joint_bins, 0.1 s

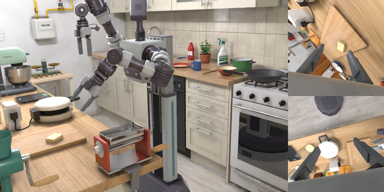R joints 151 -6 -119 75 -77 67 162, 446 26 371, 0 0 -100, 0 100 0, 104. L joints 79 57 -56 106 -74 -12 157, 617 262 165, 60 -32 -74, -23 81 -54, 70. Torso joints 700. Camera 1142 1564 582, -55 -79 -27, -81 58 -4

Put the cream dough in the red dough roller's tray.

127 129 130 129 128 126 129 255 136 113 111 112 127 118 130 171 129
